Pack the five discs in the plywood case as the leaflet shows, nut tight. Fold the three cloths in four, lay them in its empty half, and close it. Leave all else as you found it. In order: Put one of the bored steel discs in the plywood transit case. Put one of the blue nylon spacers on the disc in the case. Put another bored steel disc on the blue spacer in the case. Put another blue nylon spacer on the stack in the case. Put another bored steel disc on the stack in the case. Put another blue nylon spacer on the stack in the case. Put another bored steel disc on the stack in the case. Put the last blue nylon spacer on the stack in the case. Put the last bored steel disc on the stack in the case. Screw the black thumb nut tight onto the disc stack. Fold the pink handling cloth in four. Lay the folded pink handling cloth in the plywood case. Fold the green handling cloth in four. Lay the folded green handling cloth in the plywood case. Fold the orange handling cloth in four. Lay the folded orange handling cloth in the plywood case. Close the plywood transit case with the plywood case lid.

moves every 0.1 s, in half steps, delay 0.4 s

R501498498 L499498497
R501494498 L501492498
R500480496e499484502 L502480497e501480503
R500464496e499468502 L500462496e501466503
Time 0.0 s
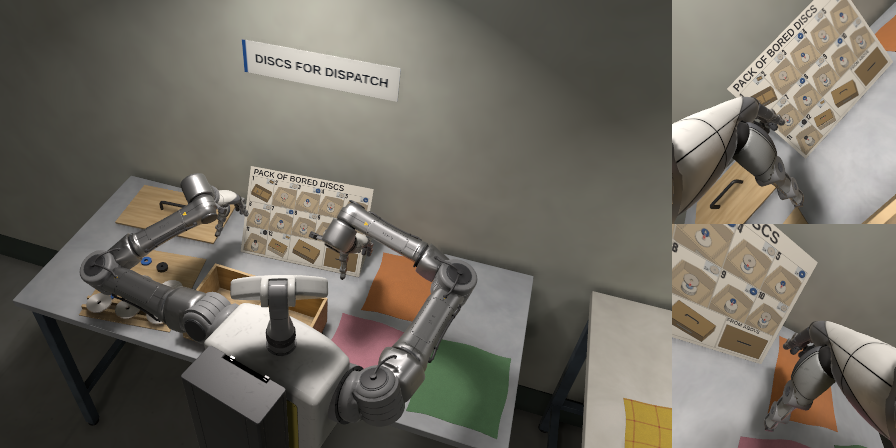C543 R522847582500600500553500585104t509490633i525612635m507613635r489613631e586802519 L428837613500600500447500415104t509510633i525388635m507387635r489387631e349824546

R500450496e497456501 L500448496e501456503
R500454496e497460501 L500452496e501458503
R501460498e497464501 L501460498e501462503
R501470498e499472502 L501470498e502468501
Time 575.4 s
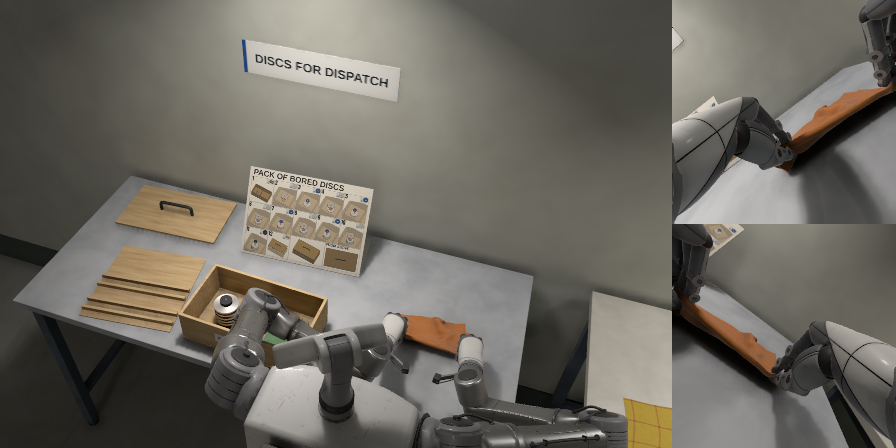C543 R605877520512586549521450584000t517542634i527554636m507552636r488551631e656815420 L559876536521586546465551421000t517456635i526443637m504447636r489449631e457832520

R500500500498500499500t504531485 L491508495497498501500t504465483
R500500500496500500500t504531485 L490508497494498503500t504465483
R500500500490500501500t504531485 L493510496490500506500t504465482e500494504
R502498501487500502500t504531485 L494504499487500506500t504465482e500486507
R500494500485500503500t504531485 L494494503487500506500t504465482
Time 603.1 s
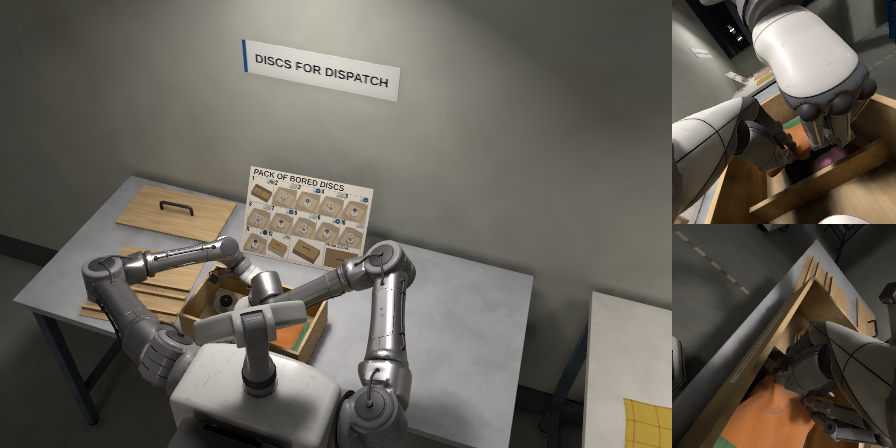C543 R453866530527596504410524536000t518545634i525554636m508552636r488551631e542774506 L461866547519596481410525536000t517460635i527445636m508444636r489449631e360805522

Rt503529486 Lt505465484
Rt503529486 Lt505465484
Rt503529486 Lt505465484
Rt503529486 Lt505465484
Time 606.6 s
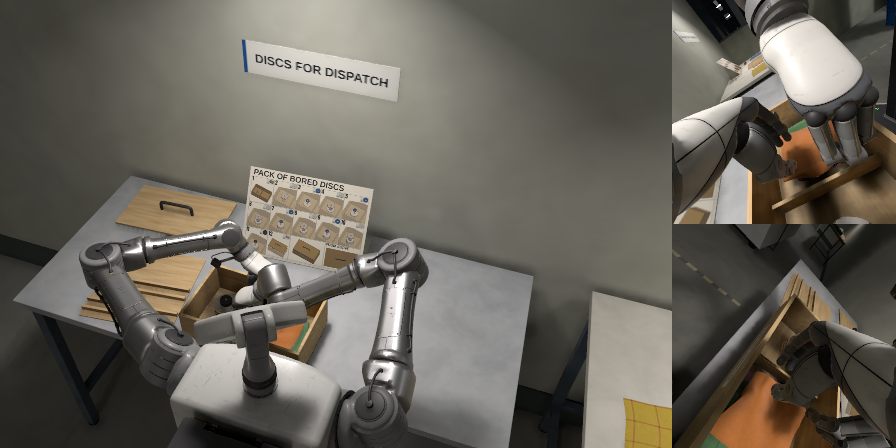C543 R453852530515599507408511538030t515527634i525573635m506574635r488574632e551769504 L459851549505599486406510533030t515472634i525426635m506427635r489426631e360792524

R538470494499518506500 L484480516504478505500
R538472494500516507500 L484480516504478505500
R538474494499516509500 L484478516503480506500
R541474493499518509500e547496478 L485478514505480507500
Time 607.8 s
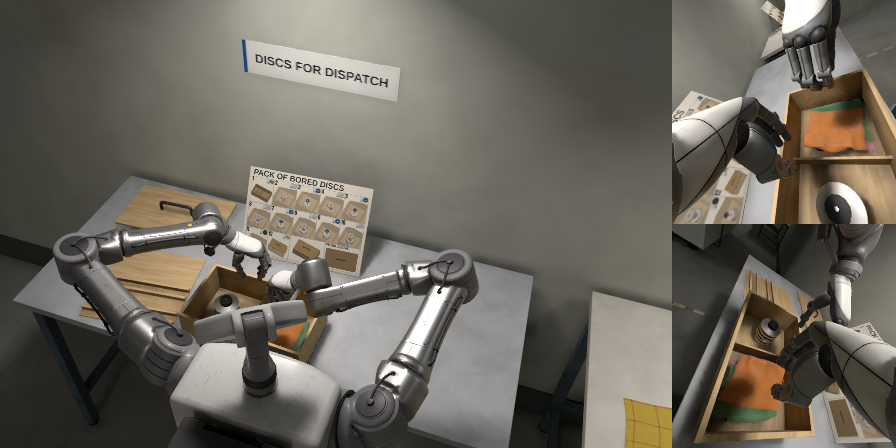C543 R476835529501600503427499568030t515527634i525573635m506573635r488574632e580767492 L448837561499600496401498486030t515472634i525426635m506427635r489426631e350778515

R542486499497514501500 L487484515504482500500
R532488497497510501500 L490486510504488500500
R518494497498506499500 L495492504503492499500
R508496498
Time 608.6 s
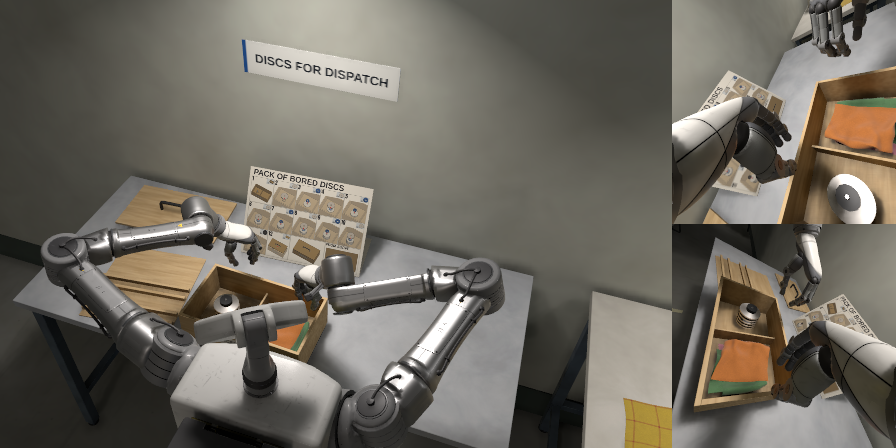C543 R491831529500600500441501580030t515527634i525573635m506573635r488574632e591763484 L443832568500600500407500464030t515472634i525426635m506427635r489426631e347774510

B500507500
B500515500
B500524500
B500532501
B500539501
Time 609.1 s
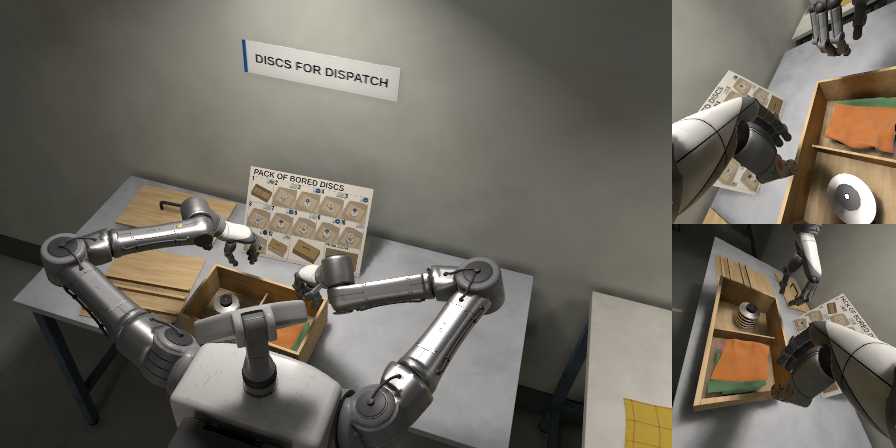C543 R491831529500600500441501580030t515527634i525573635m506573635r488574632e591763484 L443832568500600500407500464030t515472634i525426635m506427635r489426631e346774510

B500545501
B500551500
B500557501
B500561501
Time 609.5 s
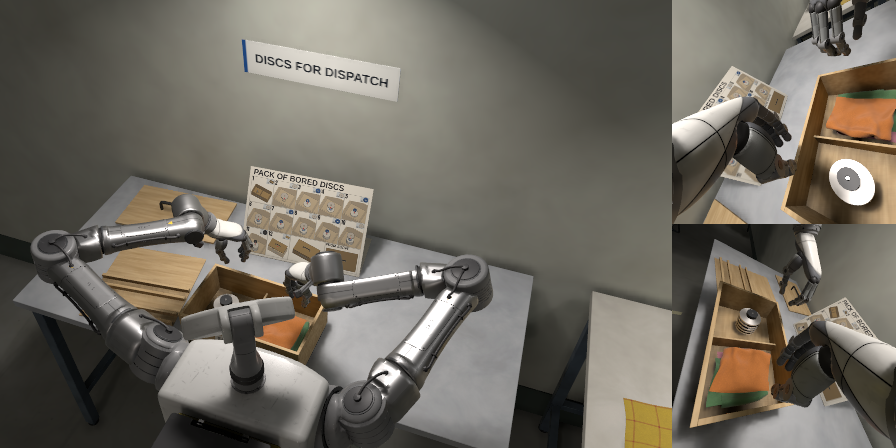C543 R480831533500600500440500580030t515527634i525573635m506573635r488574632e577763488 L432832571500600500407500464030t515472634i525426635m506427635r489426631e333774514

B500564501
B500566501
B500568501
B500568501
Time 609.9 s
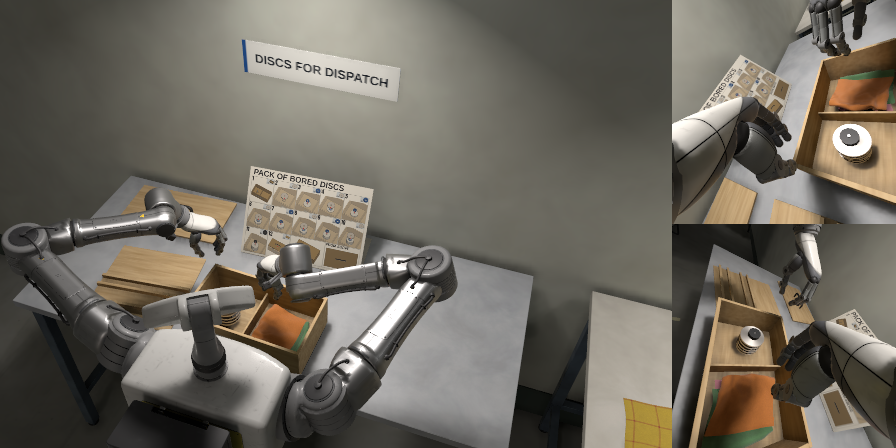C543 R459831540500600500440500580030t515527634i525573635m506573635r488574632e555763496 L410832579500600500407500464030t515472634i525426635m506427635r489426631e311774522

B500567501
B500565501
B500563501
B500559501
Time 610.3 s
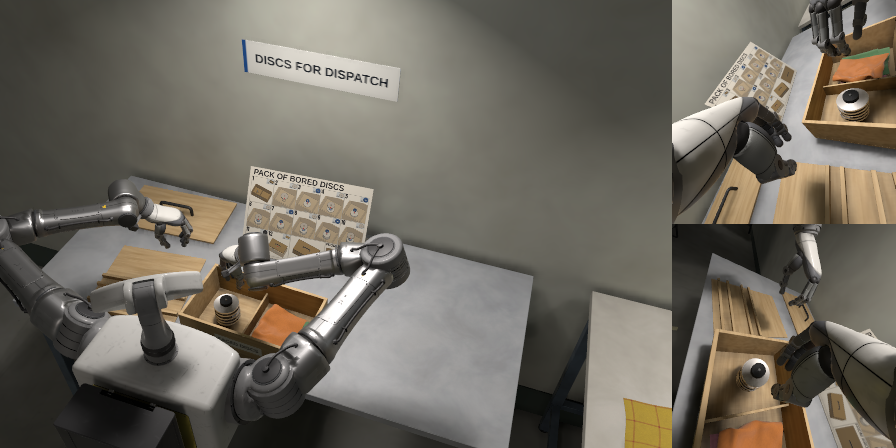C543 R431831550501600500440501580030t515527634i525573635m506573635r488574632e528763506 L382832588500600500407500464030t515472634i525426635m506427635r489426631e283774530

B500554500
B500548500
B500542501
B500535501
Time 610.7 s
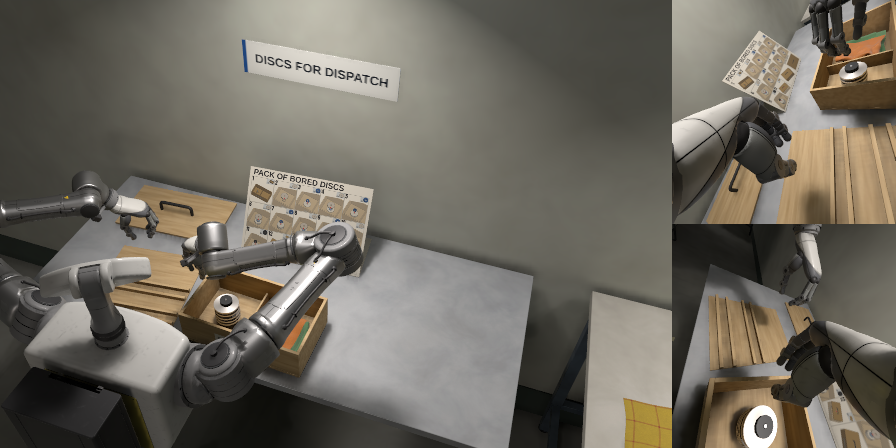C543 R405831558501600500440501580030t515527634i525573635m506573635r488574632e502763514 L356832596500600500407500463030t515472634i525426635m506427635r489426631e258774539

B500527500
B500519500
B500511500
hold
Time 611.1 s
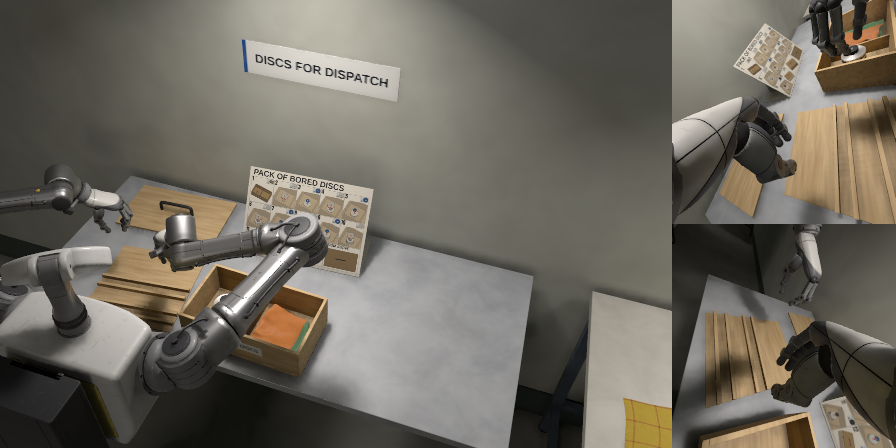C543 R386831565501600500440501580030t515527634i525573635m506573635r488574632e485763520 L337832602500600500407500463030t515472634i525426635m506427635r489426631e240774544

hold
hold
hold
hold
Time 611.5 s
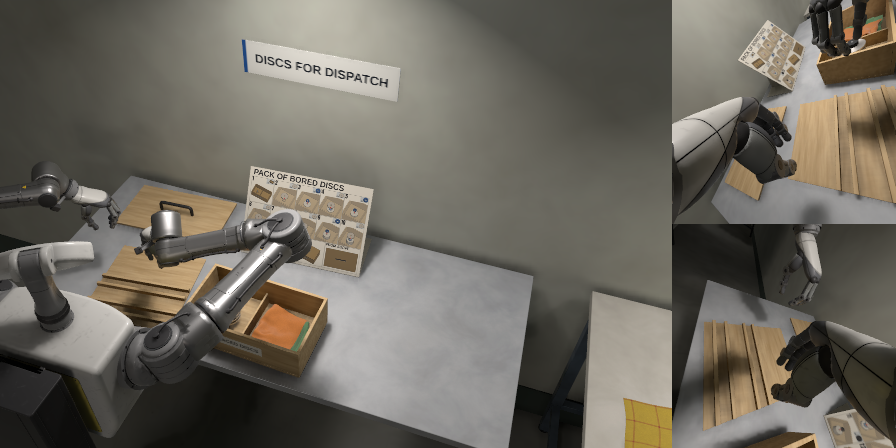C543 R379831567501600500440501580030t515527634i525573635m506573635r488574632e480763522 L330832605500600500407500463030t515472634i525426635m506427635r489426631e235774546

R516498493 L502500504500496500500t499503500i500497500m500496500r500497500
R537498487 L509500512500492500500t499506500i500493500m500493500r500493500
R565498480 L518502522500488500500t498509500i500490500m500490500r500490500
R581498475 L522504531500486500500
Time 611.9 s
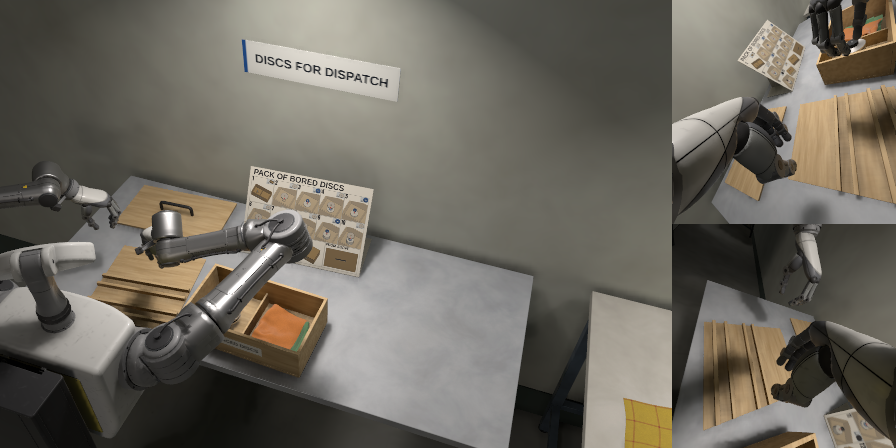C543 R380831567500600500440501580030t515527634i525573635m506573635r488574632e480763522 L331832605500600500407500463030t515472634i525426635m506427635r489426631e235774546

R592498472500498500500 L523506536500482500500
R598496471e561484413 L524506539502480501500
R599496472e557480408 L521506540502480501500t500501500
R598496471e552480405 L521506540502480501500
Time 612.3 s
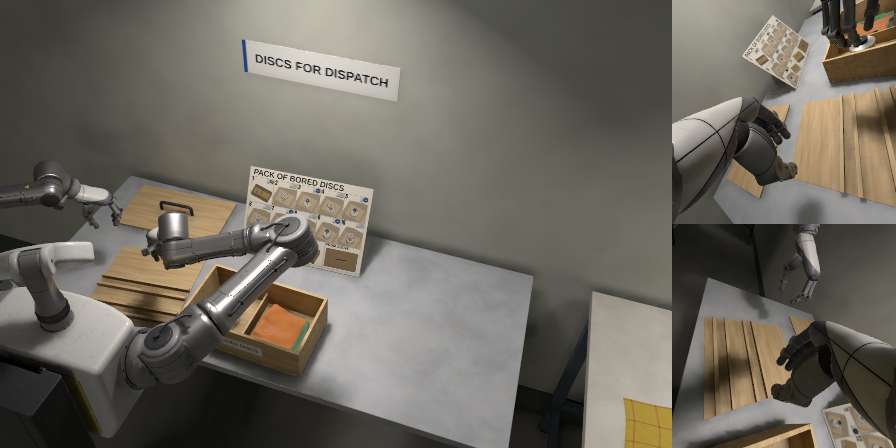C543 R389831564500600500440500580030t515527634i525573635m506573635r488574632e489763513 L332833609500600500410500457045t514480634i525418636m506418635r489417631e238777549

R598498471e542482407 L524504539503480499500
R599498469e536482405 L523506541503480499500
R599496472e529480406 L523506541500480500500
R598498471500498500500e519478410 L521506540500482500500
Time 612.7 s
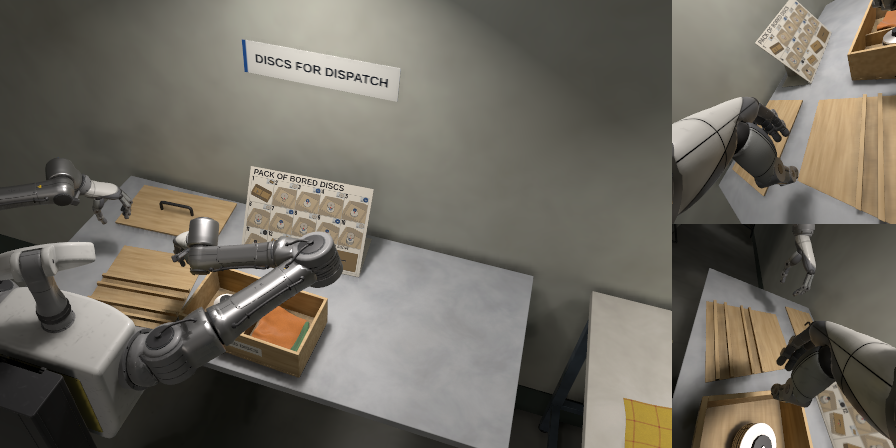C543 R410830559500600500439500579030t515527634i525573635m506573635r488574632e502760493 L337835618500600499417500445050t513482634i525416635m506416635r489415631e243781555

R598498471e516484412 L521506540502482501500
R598496471 L523506541503480499500
R598500473498500499500 L523508541503480499500
R597502475 L520510541502480501500
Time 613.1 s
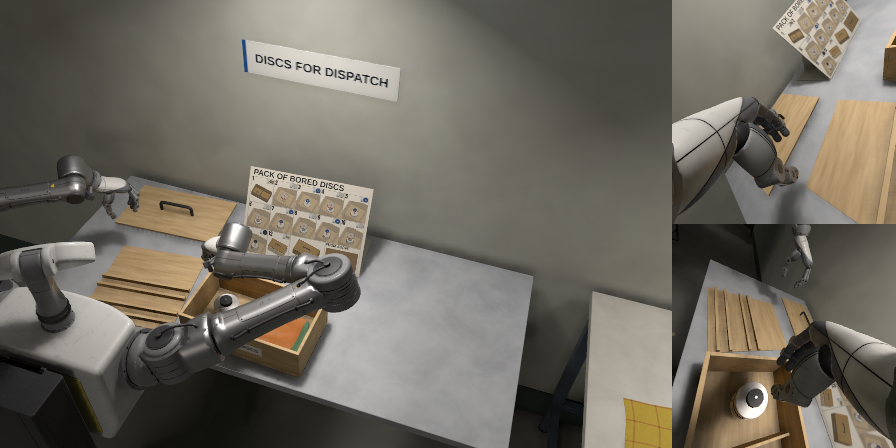C543 R431830553500600500439500579030t515527634i525573635m506573635r488574632e509756472 L342836627500600499425500433050t513482634i525416635m506416635r489415631e250785561

R599504476498498499500 L522512542502480501500
R598506478 L522514542502482501500
R598506478499498497500 L522518542502482501500
R598506478499498497500 L522518542503484499500
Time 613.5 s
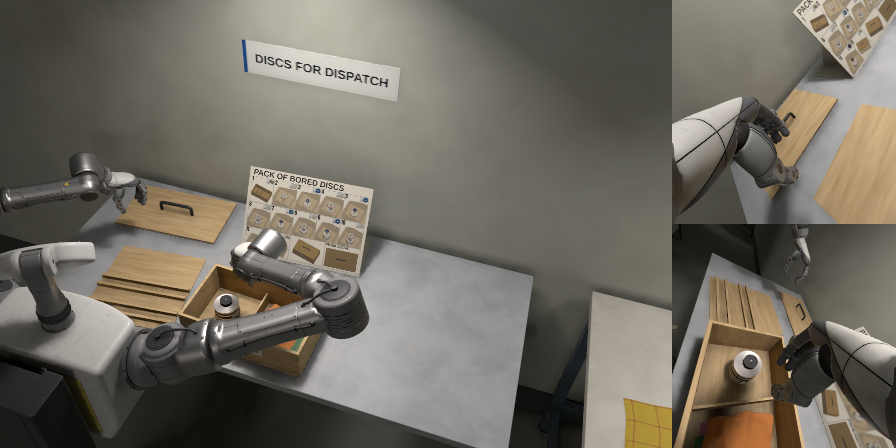C543 R452830548499600501438499578030t515527634i525573635m506573635r488574632e512754454 L346838636500600499436500423050t513482634i525416635m506416635r489415631e257789566

R598506478 L522520542503484499500
R598506478498498499500 L519522543502484501500
R598506478498496499500 L519522543502482501500e554514519
R598508478 L521522544503482499500
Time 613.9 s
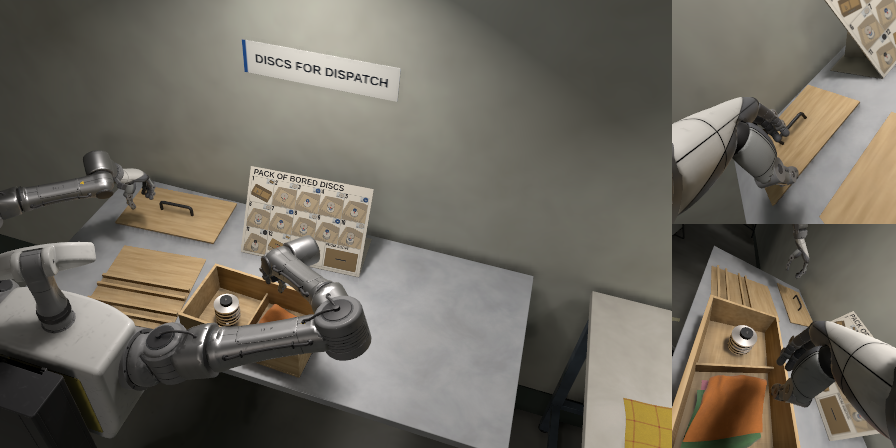C543 R473831544500600501437499578030t515527634i525573635m506573635r488574632e512755443 L351842646500600499447499415050t513482634i525416635m506416635r489415631e267793571

R596506477499498497500e501502503 L521522544503484499500
R596506477e500500507 L519522543500484500500
R593506479499498497500 L519520543502484501500
R585506480498498499500 L518520540503484499500
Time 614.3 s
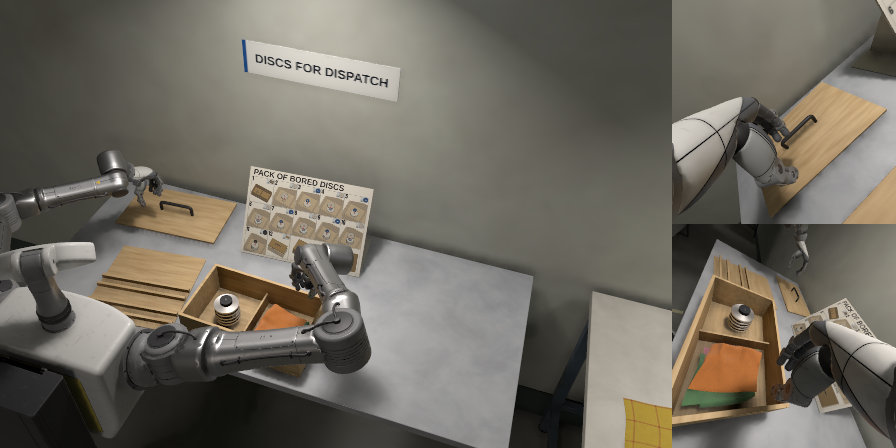C543 R494833540499600501435499576030t515527634i525573635m506573635r488574632e512756438 L355846656500600499458499409050t513482634i525416635m506416635r489415631e277796575

R566504485 L513516530503488499500
R544502488 L508510518502492501500
R520498493 L502504508
R505496496
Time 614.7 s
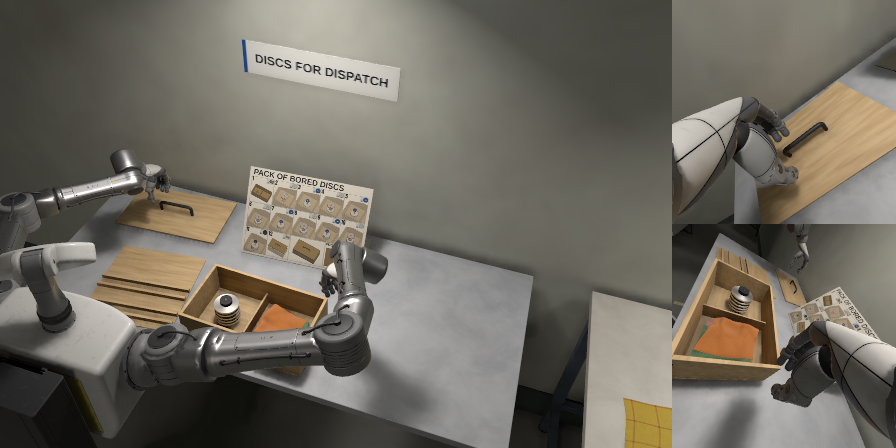C543 R515835536500600501434499575030t515527634i525573635m506573635r488574632e512757439 L360851665500600499469499405050t513482634i525416635m506416635r489415631e289800578

hold
hold
L497498498
hold
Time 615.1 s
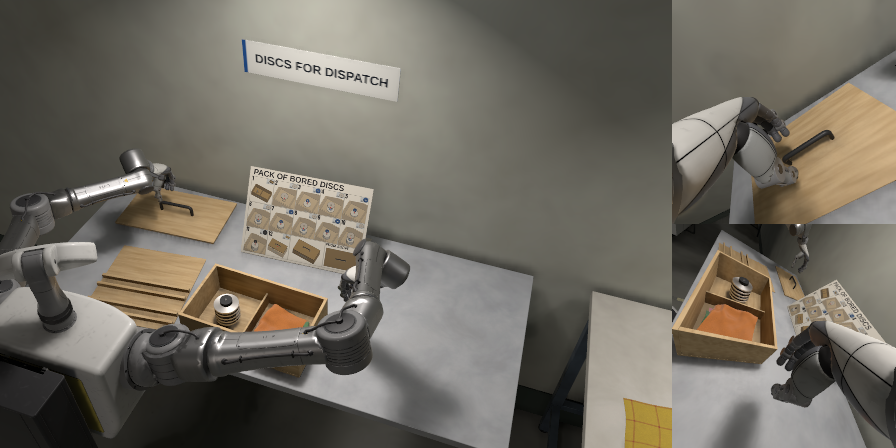C543 R523836534500600500434500575030t515527634i525573635m506573635r488574632e512758440 L362854669499600500473499404050t513482634i525416635m506416635r489415631e294800579

R496498500
R493498500
hold
hold
hold
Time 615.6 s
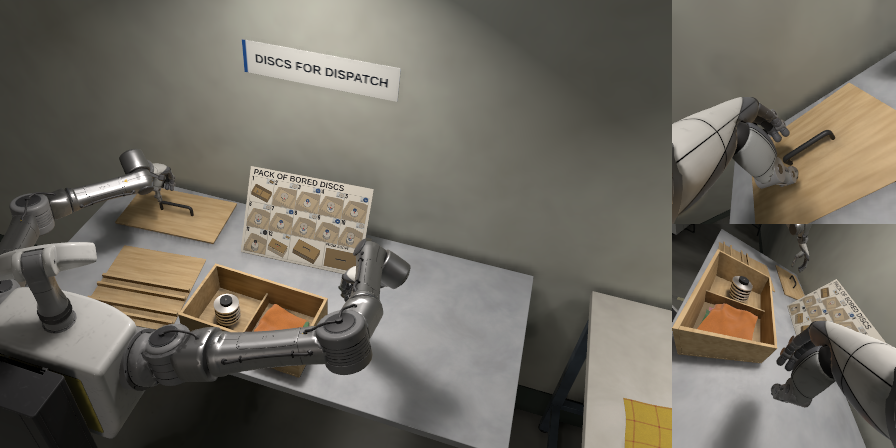C543 R523836534500600500434500575030t515527634i525573635m506573635r488574632e512758440 L362853669499600500473500404050t513482634i525416635m506416635r489415631e293800579

L502506504t501497500i500504500m500504500r500503500
L507514508501498498500t501495500i500505500m500505500r500505500
L515524513t500499500i500501500m500501500
L520534518t500492499i500504499m500502499
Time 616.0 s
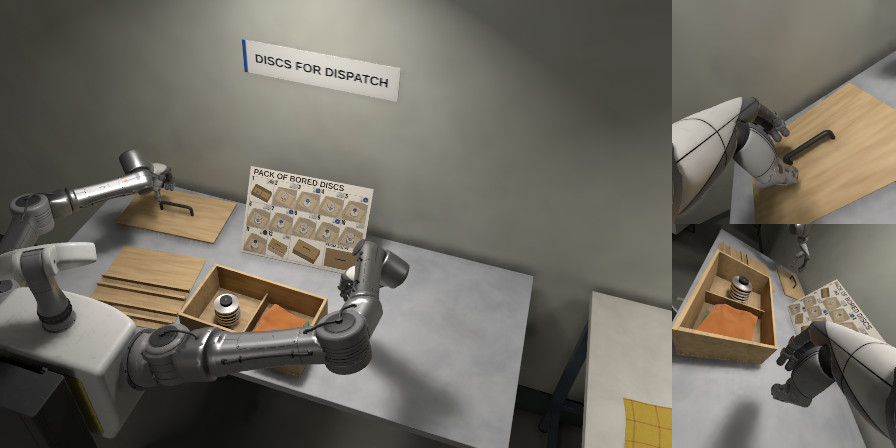C543 R523836534500600500434500575030t515527634i525573635m506573635r488574632e512758440 L361853669499600500473500404050t513482634i525416635m506416635r489415631e293800579

L520540518t500500501i500502500m500502500
L514544515t500497500m500502500
L508546509t501488498i499508499m500505499
R497496498 L504546505t500501500i500499500m501500500
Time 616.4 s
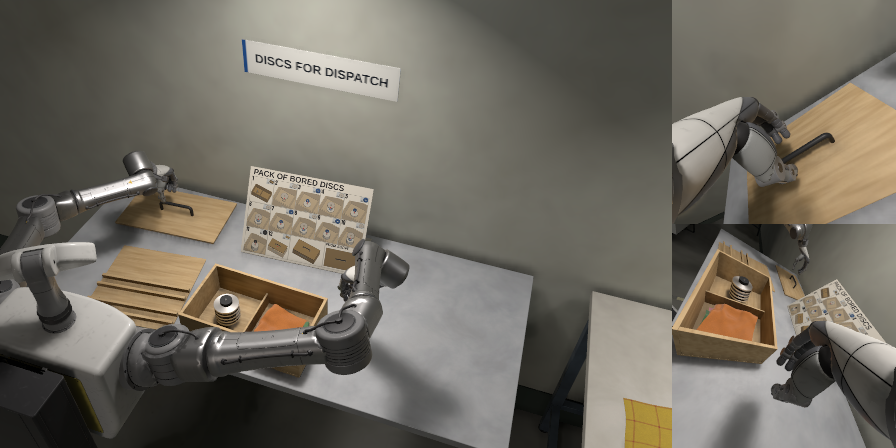C543 R523836534500600500434500575030t515527634i525573635m506573635r488574632e512758440 L365859672500600500474500403043t514478634i525420635m506419635r489420631e300803579

L502538501t499504500i500498500m500499500
L500526500t499507501
L498512499
hold
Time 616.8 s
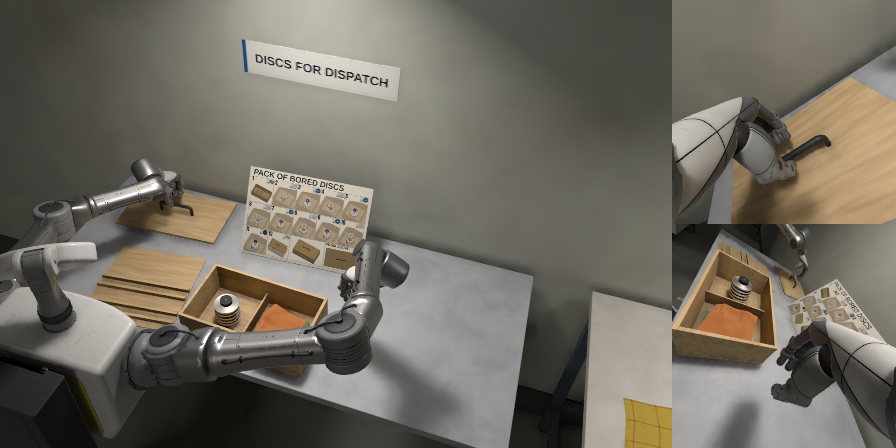C543 R523836534500600500434500575030t515527634i525573635m506573635r488574632e512758440 L367869675500600500474500403030t515470633i524426635m507423635r489420631e308808578

hold
hold
hold
hold
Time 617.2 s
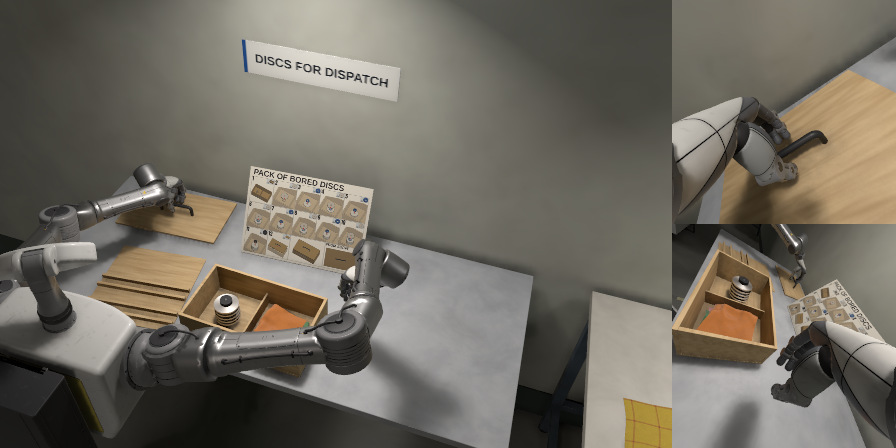C543 R523836534500600500434500575030t515527634i525573635m506573635r488574632e512758440 L368873676500600500474500403040t514477634i525421635m506421635r489420631e310810578

L495498497
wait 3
Lt501496500i500503500m500503500r500503500
Lt501494500i500504500m500504500r500505500
Li500504500m500504500
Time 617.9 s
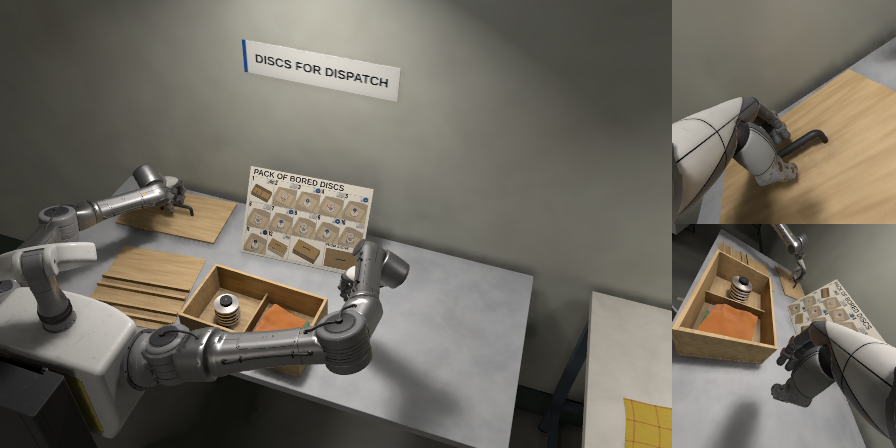C543 R523836534500600500434500575030t515527634i525573635m506573635r488574632e512758440 L367873676500600500474500403040t514477634i525421635m506421635r489420631e310810578

Lt501496500i500504500m500504500r500505500
Lt501496500i500504500m500504500r500505500
Li500504500m500504500r500505500
Lt501496500i500504500m500504500r500505500
Li500504500m500504500r500505500
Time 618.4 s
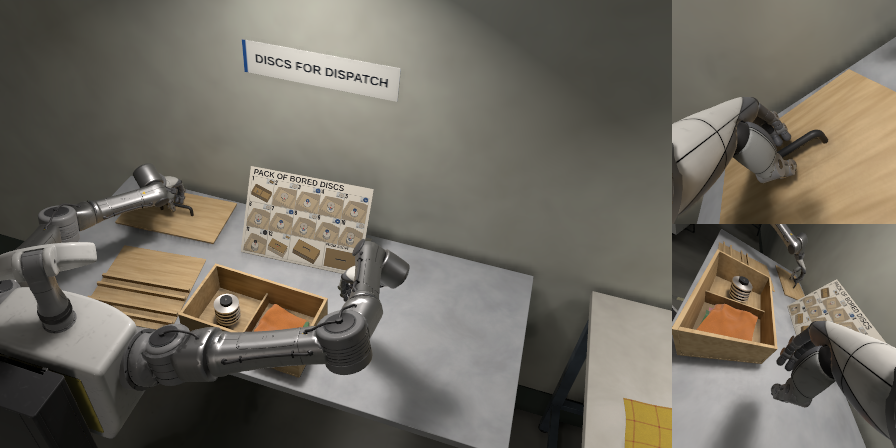C543 R523836534500600500434500575030t515527634i525573635m506573635r488574632e512758440 L367873676500600500474500403029t515471634i525426635m506426635r489426631e310810578

Lt501497500i500504500m500504500r500505500
Lt501496500i500504500m500504500r500505500
Li500504500m500504500r500505500
Lt501496500i500505500m500504500r500505500
